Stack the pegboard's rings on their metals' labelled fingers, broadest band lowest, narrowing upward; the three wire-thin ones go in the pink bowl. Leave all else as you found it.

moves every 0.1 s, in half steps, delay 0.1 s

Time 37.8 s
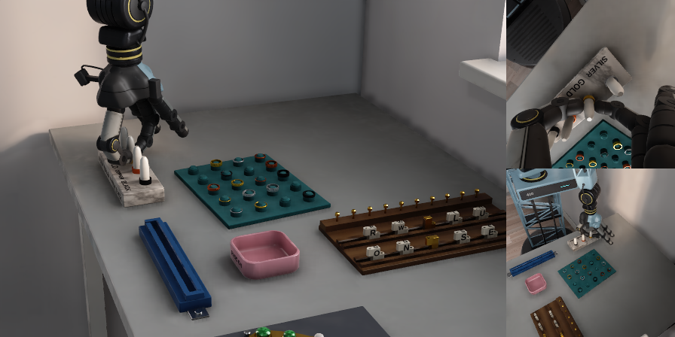C524 R449647595502600503546497589014t500478658i530618663m500515660r470620661e425467566

R500442500i500499501
R500414498t500498500i500498502m500502500
R498398498t500497500i500501499m500505500r500501499
R500392500t500494500i500504496m500509500r500503497
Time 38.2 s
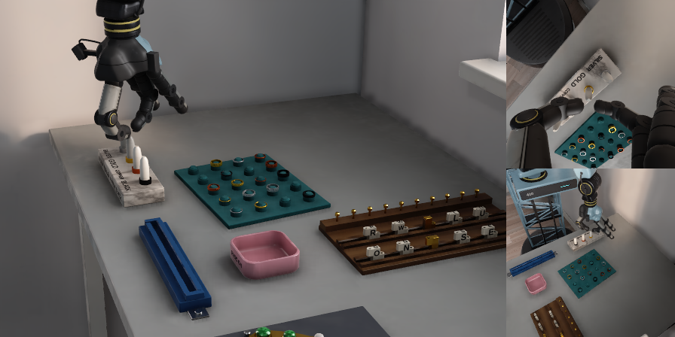C524 R449632595502600503546496589016t500477658i530617663m500516660r470620661e417460557

R502394500t500491500i500506494m500511500
R515400501t500493500i500507494m500509500r500505496
R531414502t500497500m500506500
R560454504
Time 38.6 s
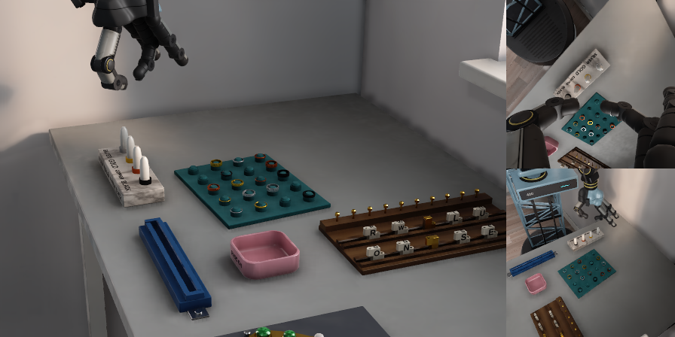C524 R451610595503600503546496589034t500469658i530623658m500527660r470621660e398451544

R582496504
R593532506e589532507
R593550506
R591562504
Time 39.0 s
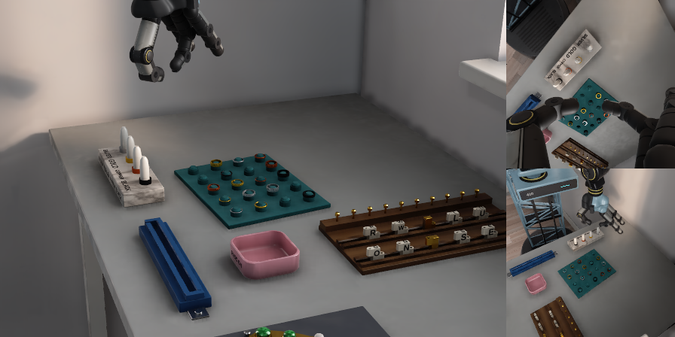C524 R468611596501600503546497589036t500469658i530624657m500529660r470624657e406453543

R582568504
R564576503
R545582501
R525586503
